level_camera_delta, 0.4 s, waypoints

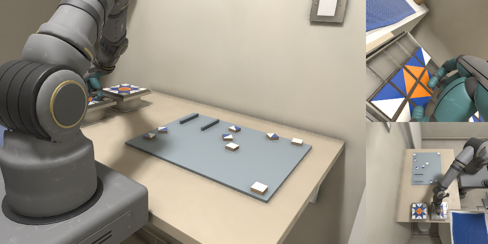R -282 284 903, 0 100 0, -78 0 62, 20, tips 14 17 91, 14 61 91, 5 37 54. Base. Camera 346, 1 36 93, 100 -3 0

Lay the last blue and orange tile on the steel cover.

R506491496500500500501t500499499i499503500m500500502 B500500500
